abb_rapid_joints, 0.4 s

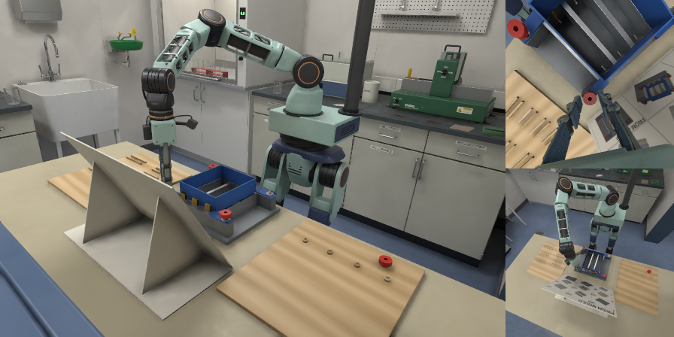R joints 52 67 65 90 -64 66 -122, 568 -117 92, 1 1 -100, 50 87 2, 38. Torso joints 442. Base. Camera 1103 628 521, -72 -57 -40, -63 77 3
MoveAbsJ [52.2,66.9,65.1,90.4,-64.5,66.3,-122.4], vmax, fine, tool0;
g_MoveTo 37.9;
Set_torso [441.8];
Set_base [0.0,0.0,0.0];

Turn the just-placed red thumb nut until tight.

MoveAbsJ [51.0,64.8,62.3,90.5,-61.8,64.2,-99.8], vmax, fine, tool0;
g_MoveTo 16.5;
Set_base [0.1,-0.1,0.0];
